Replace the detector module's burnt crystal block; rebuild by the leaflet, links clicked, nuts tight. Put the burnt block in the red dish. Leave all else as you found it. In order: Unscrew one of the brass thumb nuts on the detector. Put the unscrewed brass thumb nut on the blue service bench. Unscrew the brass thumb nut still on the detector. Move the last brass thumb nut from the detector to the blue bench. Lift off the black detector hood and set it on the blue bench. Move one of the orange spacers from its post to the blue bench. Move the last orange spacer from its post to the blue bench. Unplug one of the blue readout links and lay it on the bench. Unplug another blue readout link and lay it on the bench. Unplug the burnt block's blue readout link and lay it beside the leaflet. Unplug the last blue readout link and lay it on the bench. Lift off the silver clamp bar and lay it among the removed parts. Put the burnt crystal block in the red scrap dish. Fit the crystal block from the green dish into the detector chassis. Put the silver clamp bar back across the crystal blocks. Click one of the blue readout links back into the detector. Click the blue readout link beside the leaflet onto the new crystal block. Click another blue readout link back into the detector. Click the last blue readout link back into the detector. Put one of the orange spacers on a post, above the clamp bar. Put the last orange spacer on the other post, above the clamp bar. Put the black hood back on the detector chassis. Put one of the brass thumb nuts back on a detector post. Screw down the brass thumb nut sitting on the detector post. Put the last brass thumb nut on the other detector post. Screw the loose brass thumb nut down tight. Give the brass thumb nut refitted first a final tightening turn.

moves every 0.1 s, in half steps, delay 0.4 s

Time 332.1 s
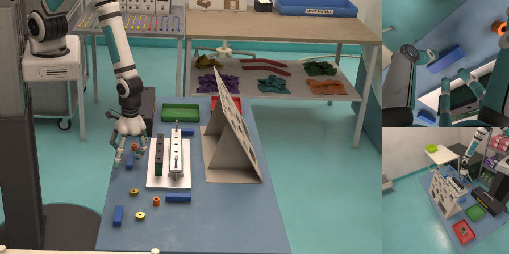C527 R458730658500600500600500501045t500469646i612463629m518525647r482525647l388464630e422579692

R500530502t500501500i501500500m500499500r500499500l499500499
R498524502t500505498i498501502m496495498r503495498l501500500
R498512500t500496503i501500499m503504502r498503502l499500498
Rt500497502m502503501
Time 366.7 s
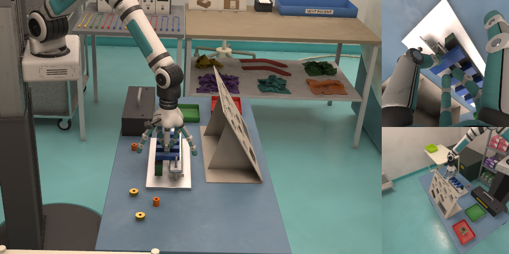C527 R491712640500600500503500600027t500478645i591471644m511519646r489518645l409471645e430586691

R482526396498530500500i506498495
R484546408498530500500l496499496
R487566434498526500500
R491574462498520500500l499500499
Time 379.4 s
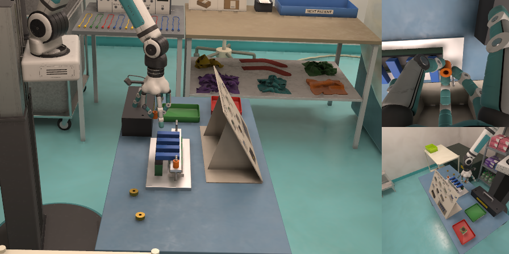C527 R478706690500600500583500556015t500486646i595469643m510513646r491513647l405469643e419566717

R498512500
Ri498501501
hold
hold
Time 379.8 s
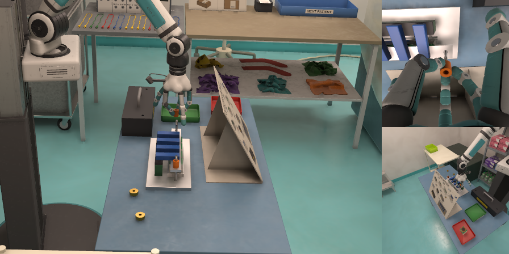C527 R497706695500600500582501558015t500486646i592470644m510513646r491513647l406469644e428571718

R500512498
R500524496
R500530498
R498530500
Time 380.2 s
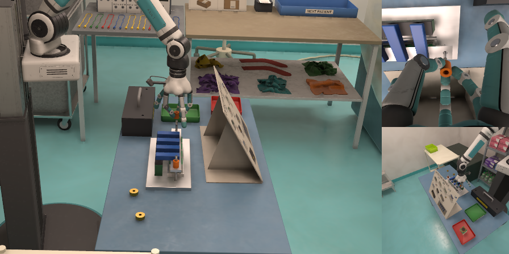C527 R497708695500600500582500558015t500486646i590471645m510513646r491513647l406469644e429572717

R498530500
R498530500
R498528500
R498524500
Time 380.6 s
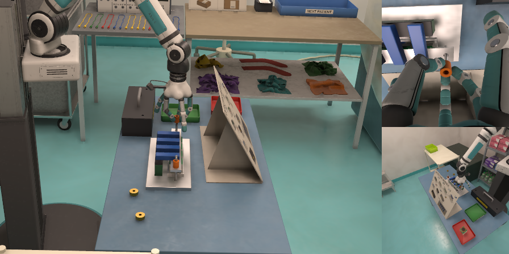C527 R497713695500600500582500558015t500486646i590471645m510513646r491513647l406469644e432575716

R498514500
hold
hold
R498500500500498500500t500505498m497496498r504496498
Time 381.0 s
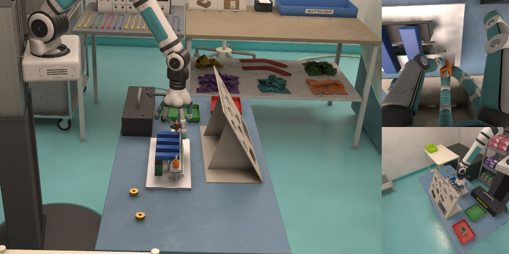C527 R497719695500600500582500558015t500486646i590471645m510513646r491513647l406469644e436578715

Rt500502499m499498499r501498499
Rt500499500m500501500r500501500
R498500500500502500500m500501500
Rt500499500m501501500r499501500
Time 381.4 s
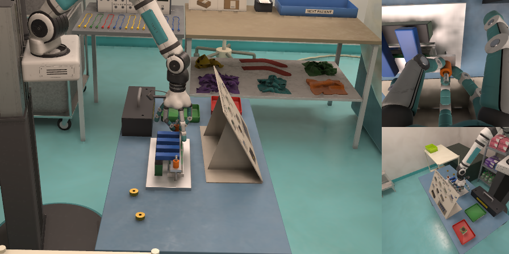C527 R497721695500600500582500558015t500486646i590471645m510513646r491513646l406469644e437579715

R498496500m501501500r499501500
R498480500t500497500m502502500r498502500
R498458500t500493500i507498496m504505500r497505500l495498497
R498430500t500492500i513496492r496505500l490497493
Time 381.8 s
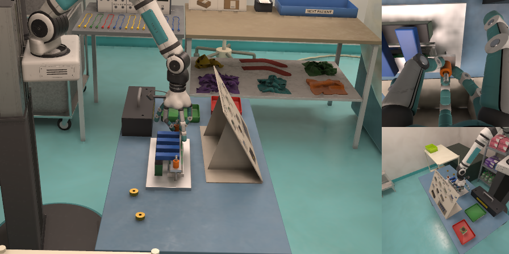C527 R497721695500600500581500558017t500485647i590471645m510514646r490513647l406469644e437579715

R494410506i513496492m502504500l490497493
R469420541502514500500i513496491l490497493
R443442577502530500500i510496492l489497491
R434466591500532500500i509497493l492497493
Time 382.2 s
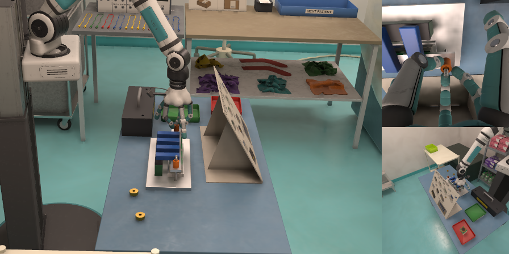C527 R497719695500600500582500558021t500483647i590471645m512515646r489515647l406469644e434577716

R436484591500528502500i506498495l495498495
R438494591500528502500i504499497
R435498589500528500500
R435500589502528500500l499500499
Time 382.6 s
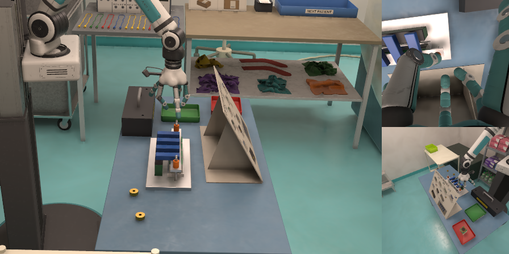C527 R493702701501600501586499551032t500476647i604466636m514520646r486519647l394466635e421566722

R435500589502526502500
R435500589502524502500
R437500585502522500500
R445508573502520500500
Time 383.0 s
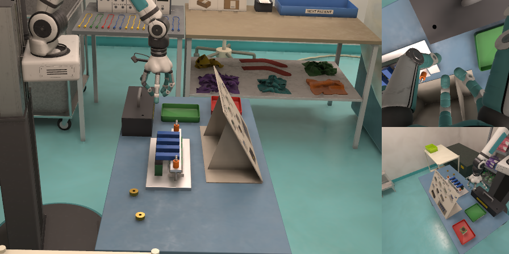C527 R477699724501600499596499528033t500476647i613464629m514520646r486520647l388463630e410559731

R459516557502514502500
R479522530502506502500
R494526508502502500500
R498518498
